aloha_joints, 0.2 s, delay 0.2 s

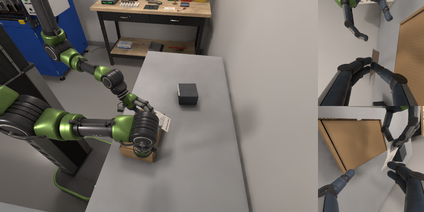R joints -14 28 68 3 -103 -72, 596 3 165, -6 66 -75, 14 75 65, 74, tips 0 -46 145, 12 45 147, -12 45 146. L joints -11 -17 105 7 -49 -2, 546 110 173, 96 -24 -17, -19 -7 -98, 0, tips 0 7 145, 12 -6 146, -12 -6 146. Torso joints 817. Base. Camera 737 -307 753, -22 62 -75, 94 33 0
[-0.201, -0.291, 1.834, 0.129, -0.847, -0.033, 0.00, 0.000, 0.007, 0.145, 0.012, -0.006, 0.146, -0.012, -0.006, 0.146, -0.238, 0.485, 1.181, 0.052, -1.789, -1.257, 0.59, 0.000, -0.046, 0.145, 0.012, 0.045, 0.147, -0.012, 0.045, 0.146, 0.817, 0.000, 0.000, 0.000]

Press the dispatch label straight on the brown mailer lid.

[-0.413, -0.373, 1.894, 0.030, -0.856, 0.197, 0.00, 0.000, -0.001, 0.141, 0.012, 0.004, 0.142, -0.012, 0.004, 0.141, -0.236, 0.514, 1.109, 0.072, -1.856, -1.117, 0.59, 0.000, -0.046, 0.146, 0.012, 0.045, 0.147, -0.012, 0.045, 0.146, 0.817, 0.000, 0.000, 0.000]
